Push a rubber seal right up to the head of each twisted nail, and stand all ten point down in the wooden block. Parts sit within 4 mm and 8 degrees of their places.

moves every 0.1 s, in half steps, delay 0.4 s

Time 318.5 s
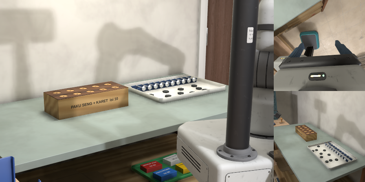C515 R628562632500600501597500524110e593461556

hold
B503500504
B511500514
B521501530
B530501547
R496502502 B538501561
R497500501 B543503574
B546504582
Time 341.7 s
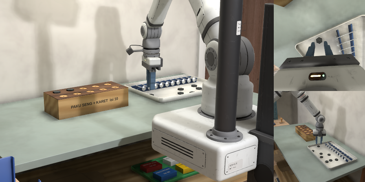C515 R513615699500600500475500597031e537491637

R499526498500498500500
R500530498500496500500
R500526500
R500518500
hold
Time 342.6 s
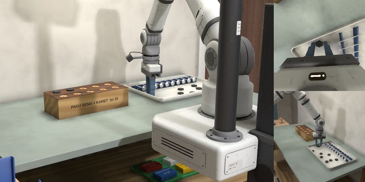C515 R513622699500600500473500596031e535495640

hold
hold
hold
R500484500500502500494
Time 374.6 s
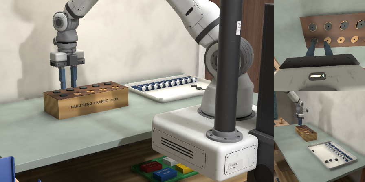C515 R443598644499600500579500561031e507483604

R592500562500492500500
R592500560500492500500
R592500560500490498500
R590498562500490498500
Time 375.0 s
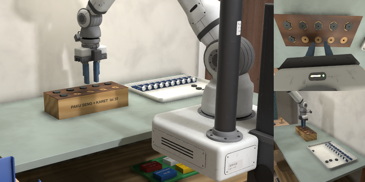C515 R462598657500600500574500567031e517479609

R590498562500490500500
R592500562500490500500
R592500560500490498500
R592500560500490498500
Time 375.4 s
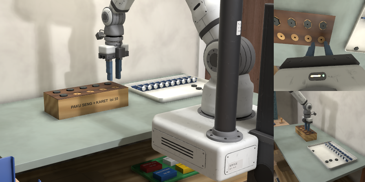C515 R482597670500600500569500572031e527478615

R590500562500490500500
R592500562502490500500
R592500562502490499500
R592500560500490498500
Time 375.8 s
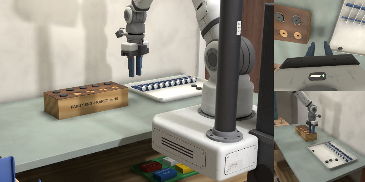C515 R502597684500600500563500577031e536479622

R590500562500490500500
R590498562500492500500
R592498562500492498500
R592500562500490498500
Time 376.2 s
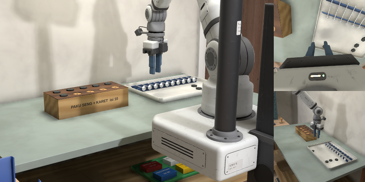C515 R522597697500600500557500582031e545481628

R590504562500490500500
R588516559500490500500
R585530556502490500500
R569554546
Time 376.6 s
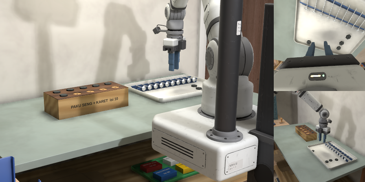C515 R542597711500600500552500586031e554486636

R551572535
R526566519500500498500
R509544506
R500520500
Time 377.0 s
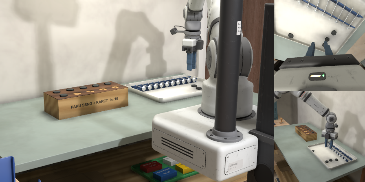C515 R561602723499600500545500589031e563496645

hold
hold
R500500500
hold
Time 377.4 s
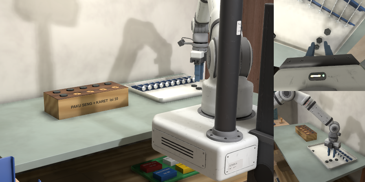C515 R566614727500600500545500589031e565503650

R500508500
R500516498500502500500
R500526498
R502528499500502500500
R502526499
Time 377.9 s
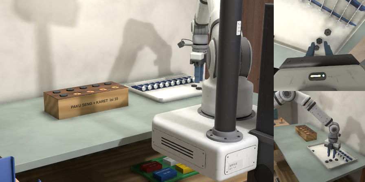C515 R566615727500600500545500589031e564503650

R500518500
R500510500
hold
hold
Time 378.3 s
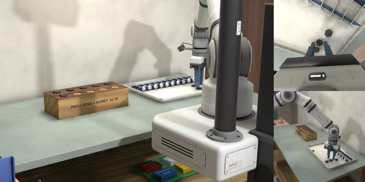C515 R566620727500600500546500589031e565506652

R500498500500500500486
hold
hold
hold
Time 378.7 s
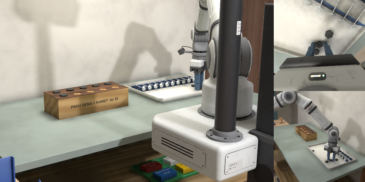C515 R566622727500600500546500589031e565507653

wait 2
R500482500500502500494
R499462498
R493432494500504500500
R484412488500508500500
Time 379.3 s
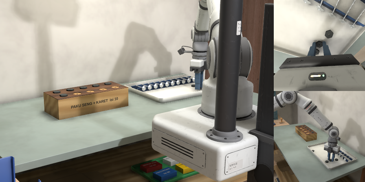C515 R566622727500600500546500589023e565507653

R463410474500510500500
R442424461500510500500
R424452450500508500500
R414476441500508500500
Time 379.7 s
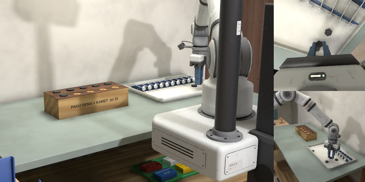C515 R565612726500600500549500587022e564499648

R408492438498510500500
R408496438498510501500
R408500438500510502500
R409500436500510500500
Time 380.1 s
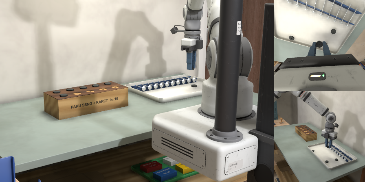C515 R552598717500600501554499584022e556487637

R407500435500510500500
R408500438500510502500
R408500440500510502500
R408498438500510500500
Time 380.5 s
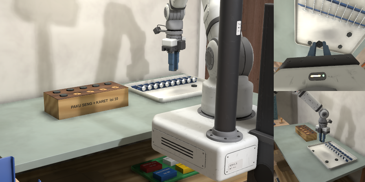C515 R532597703500600500561500579022e547482630

R408500438500508500500
R408500438500508502500
R408500438498510501500
R408500438498510500500
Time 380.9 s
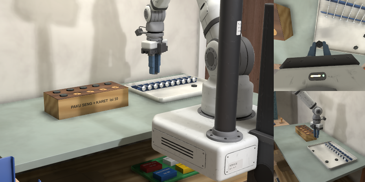C515 R511597690500600501567499574022e538479623

R408500438500510500500
R408500438500510500500
R408498438500510502500
R406500439500510502500
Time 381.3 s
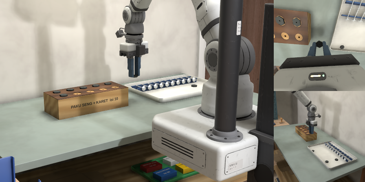C515 R491597676500600500572500570022e528478616

R408500440500508502500
R408500438500508500500
R410502440500510500500
R417504444500510502500
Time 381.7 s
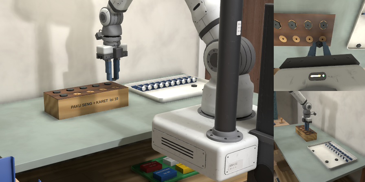C515 R471597663500600500577500564022e519479610

R444514461
R470520480
R489516493
R496506499500500500500
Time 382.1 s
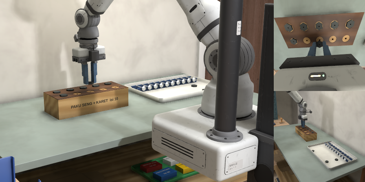C515 R451598650500600501581499558022e509482605

hold
hold
hold
hold
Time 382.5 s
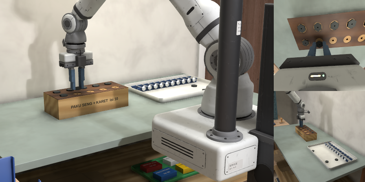C515 R445601645500600500582500557022e506485604

R502508500
R502518500
R500520502
R500514500
R500508500
R500502500500500500510
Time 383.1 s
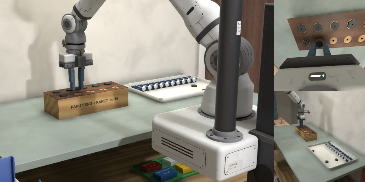C515 R445602645500600500582500557022e505485605

R500500500500500500509
hold
hold
hold
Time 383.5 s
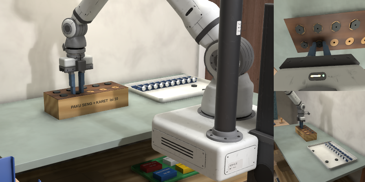C515 R445605646500600500582500557022e504487606

hold
hold
hold
R500484500
R505468503
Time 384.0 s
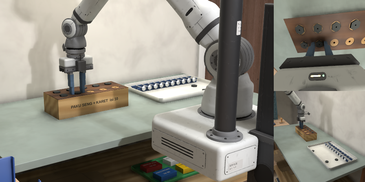C515 R445605646500600500582500557031e504487606

R532462518500498500500
R563468536
R585480548500498500500
R592492552500498500500
R594498554500496500500
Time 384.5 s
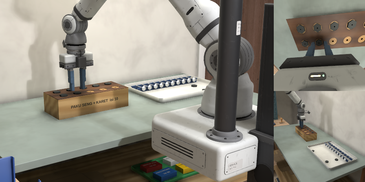C515 R448600647500600500582500558031e508484605

R595500555
R595500555500498498500
R595500555500498498500
R595500555500496500500
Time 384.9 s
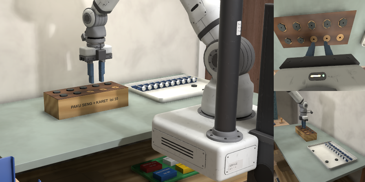C515 R467597658499600500580500559031e519479609

R595500555
R595498555
R594500554500498498500
R593500556500496498500
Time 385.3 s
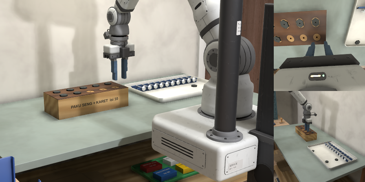C515 R488597670499600500579500561031e529477614

R595500557
R595498555500498500500
R595500555500498500500
R594500554500496498500
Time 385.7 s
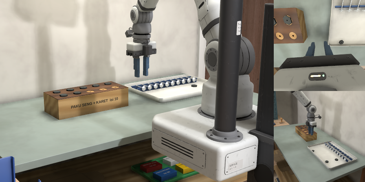C515 R508597682500600500578500563031e538477620

R594500554
R594500554500498500500
R595500555500498500500
R595500557
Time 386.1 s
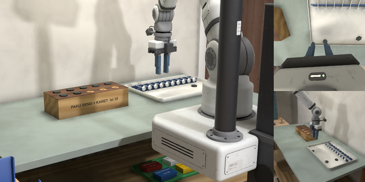C515 R529597695500600500577500564031e547479626

R594504554502496499500
R592516554
R588530551500498500500
R572554543
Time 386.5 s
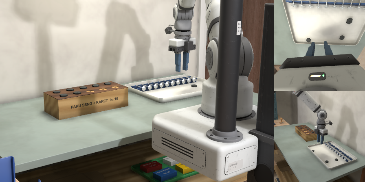C515 R550597707500600500576501565031e557483633

R552572532
R527564515
R509544506
R502522500
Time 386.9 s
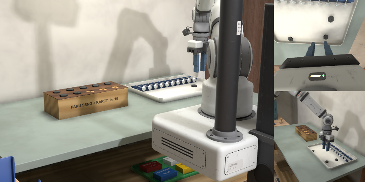C515 R568604717499600500574501567031e566491642

hold
hold
hold
hold
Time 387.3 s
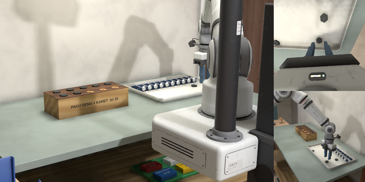C515 R572615720500600500574500567031e568498647

R498508500
R498516500
R498526500
R500528498
R500526498
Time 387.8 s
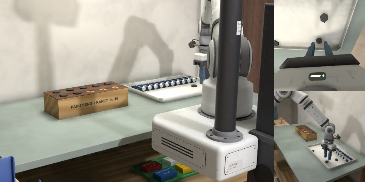C515 R572615720500600500574500567031e568498647

R500518500
R500508500
R500502500
R500500500500500500486
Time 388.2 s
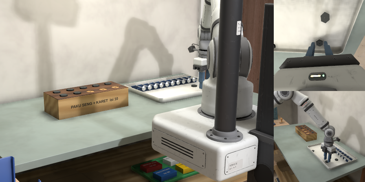C515 R572621719500600500574500567031e568501649

hold
hold
hold
hold
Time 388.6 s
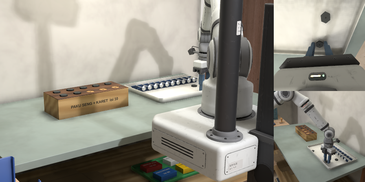C515 R572622719500600500574500567031e568502650

hold
R500482498500500500494
R499462498
R493432496
R484412490500502500500
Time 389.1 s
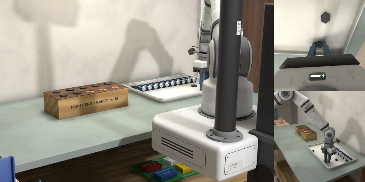C515 R572622719500600500574500567023e568502650

R462410478
R439424464500502500500
R421452453498504500500
R410476448498504500500
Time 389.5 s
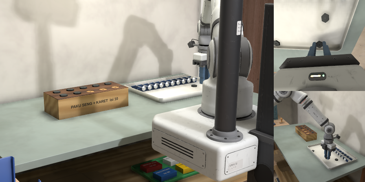C515 R570609718500600500575500566022e567494644

R405492445
R405496445500502500500
R405500445
R405500445500504502500
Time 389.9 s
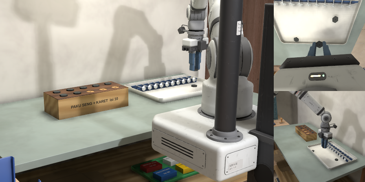C515 R554598709500600500576500565022e559484634

R405500445
R405500443500502500500
R403500445500502500500
R403500445
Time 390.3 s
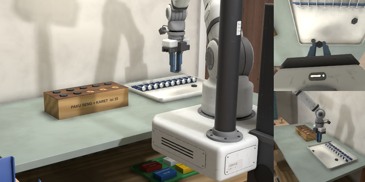C515 R533597697500600500578499563022e549479627

R405500445500504502500
R405498445
R405498445500502500500
R405500445500502500500
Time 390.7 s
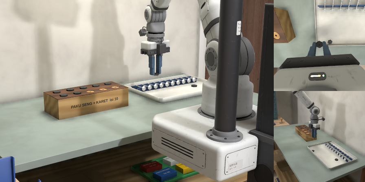C515 R512597685501600501579499562022e539477621

R405500445500504502500
R405500445
R405500445500502500500
R405500445498502500500
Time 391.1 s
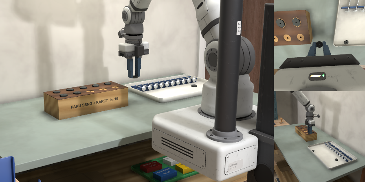C515 R491597673501600501580499560022e530477615

R406502447500502502500
R413504451500502502500
R441514465
R468522482
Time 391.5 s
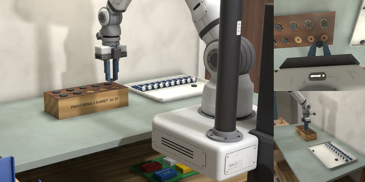C515 R470597661501600500581499558022e520479610

R489516495
hold
hold
hold
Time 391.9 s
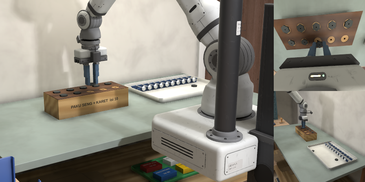C515 R456600653500600500582500557022e512482608

R500500500
R500504500
R500514502
R500520502
R500518502
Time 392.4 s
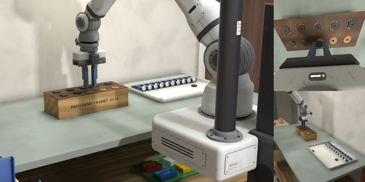C515 R456601653500600500582500557022e512482608

R500510500
R500504498
R500502498500502500510
R500500500500502500509
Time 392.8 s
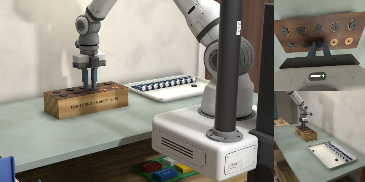C515 R456605654500600500582500557022e510484609

hold
hold
hold
hold
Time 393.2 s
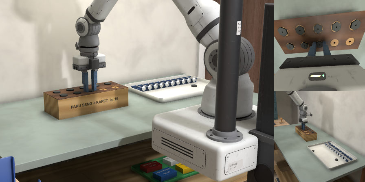C515 R456605653500600500582500557026e510484609

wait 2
R500484500500498500500
R505468503
R531462522500498500500
R559468544500496500500
R576480560500496500500
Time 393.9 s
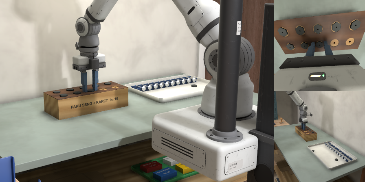C515 R456604654500600500582500557031e510484609

R584494567500496500500
R586500567500496500500
R588500568500496500500
R588498568500496498500
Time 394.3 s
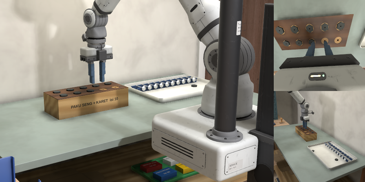C515 R467597662500600500581500559031e518480611

R586500567500496498500
R586500569500496498500
R586500569500496500500
R586500567500496500500
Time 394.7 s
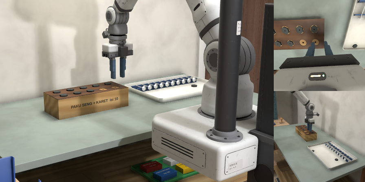C515 R486597677500600500579500562031e527479618

R586498567502496500500
R586500567502496499500
R588500569500496498500
R588500569500496500500
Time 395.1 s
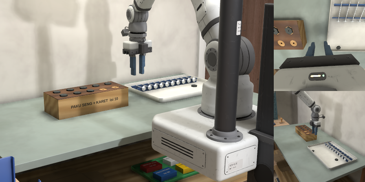C515 R504597692500600500577501564031e536481625

R586500567500496500500
R586498567500496500500
R586500569500496498500
R588502569502496499500
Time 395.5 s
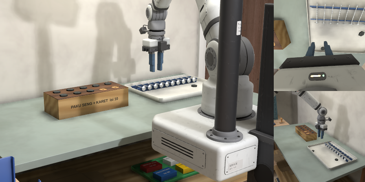C515 R523597706500600500575500567031e544485633

R586504569502496500500
R584514567500496500500
R579530563
R565554552500498498500
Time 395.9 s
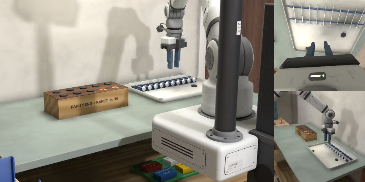C515 R542597721500600500573500569031e553492641

R548570537
R526564521
R508546508502500500500
R502522500
